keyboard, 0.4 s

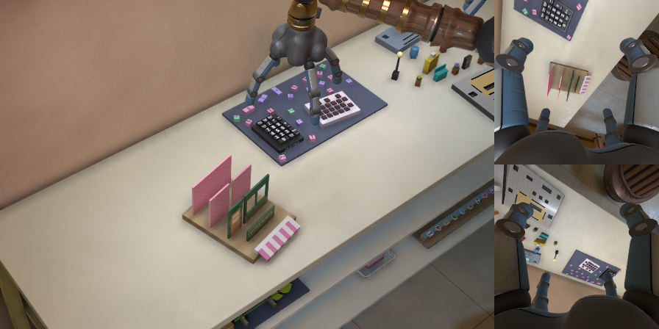R 655 1126 1598, 0 100 0, -93 0 -37, 195, tips 0 -110 179, 109 0 179, 0 109 179, -109 0 179. L 145 1142 1364, 0 100 0, 93 0 37, 195, tips 0 110 179, 110 0 179, 0 -110 179, -110 0 179. Base. Camera 1469, 2 72 70, 100 -3 0

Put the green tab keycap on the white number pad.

R> d1 L> d1 r1 B 3 1 0.8
